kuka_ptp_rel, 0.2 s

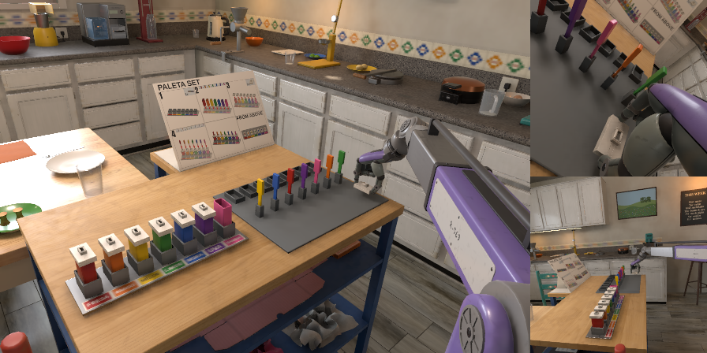R joints 46 88 207 30 -64 -55, 636 -478 47, 0 0 -100, 100 3 0, 25, tips 15 16 122, 16 81 123, 7 33 78, -8 29 70, -17 30 61. Torso joints 636. Base. Camera 39 409 589, 68 -57 -46, -62 -78 4

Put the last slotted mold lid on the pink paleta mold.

PTP_REL {A1 -2.27, A2 2.14, A3 -26.4, A4 -1.39, A5 -0.79, A6 3.33}
GRIP(10.5)
SET_middle({middle_x 0.2, middle_y -0.5, middle_z -2.5})
SET_ring({ring_x 0.1, ring_y -0.7, ring_z -2.3})
